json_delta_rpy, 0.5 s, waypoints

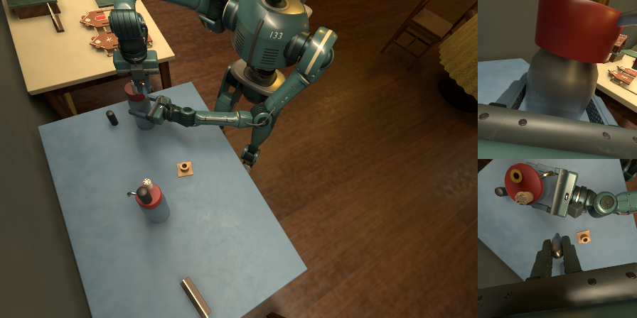R 513 -197 1173, 1 0 -100, -67 74 0, 16. L 479 -304 984, 25 -96 -8, -97 -25 0, 79. Base. Camera 879 255 1768, -47 -11 -88, -49 86 15

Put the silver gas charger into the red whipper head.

{"right": {"position": {"x": -39.0, "y": -95.2, "z": 30.3}, "rotation": {"roll": 0.0, "pitch": 0.3, "yaw": 24.9}, "grip": 0.00}, "left": {"position": {"x": 0.0, "y": -0.1, "z": 0.1}, "rotation": {"roll": 0.2, "pitch": -0.2, "yaw": 0.0}, "grip": 0.62}, "base": {"forward": 0.1, "left": 0.2, "turn_left": 0.0}}
